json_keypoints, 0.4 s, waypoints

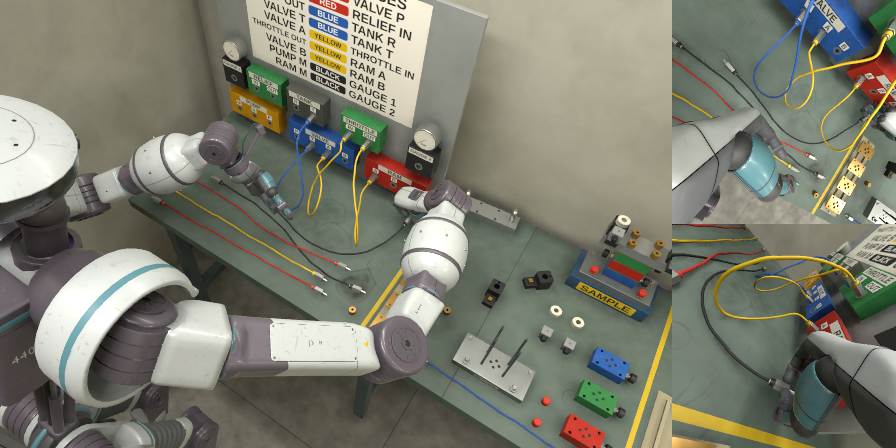R 842 -329 837, 27 -2 -96, 19 98 3, 2, tips 24 41 133, 27 72 135, 9 54 87. L 574 -86 967, -15 -90 -40, -39 -32 86, 16, tips 22 -32 153, 23 -83 155, 9 -54 93. Base. Camera -68 -651 2067, 50 32 -80, 56 -83 2
{"right": {"points": [809.3, -325.9, 952.3, 839.5, -339.3, 836.5, 843.6, -317.9, 837.1], "thumb": [24.5, 40.9, 132.7], "index": [26.9, 72.2, 135.0], "middle": [8.5, 54.1, 86.6]}, "left": {"points": [592.6, 22.5, 1015.2, 567.0, -91.4, 982.2, 581.0, -79.9, 951.1], "thumb": [21.7, -32.4, 153.3], "index": [22.8, -83.3, 154.7], "middle": [8.6, -54.4, 92.6]}, "base": [0.0, 0.0, 0.000]}

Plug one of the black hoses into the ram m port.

{"right": {"points": [733.7, -326.0, 959.9, 766.2, -336.6, 844.4, 771.1, -317.1, 845.8], "thumb": [25.4, 47.1, 130.9], "index": [27.9, 67.2, 133.0], "middle": [8.5, 54.1, 80.3]}, "left": {"points": [592.2, 22.5, 1015.2, 566.7, -91.4, 982.0, 580.6, -79.9, 951.2], "thumb": [21.6, -31.7, 153.4], "index": [22.7, -83.0, 154.7], "middle": [8.6, -54.5, 92.2]}, "base": [0.0, -0.1, 0.000]}
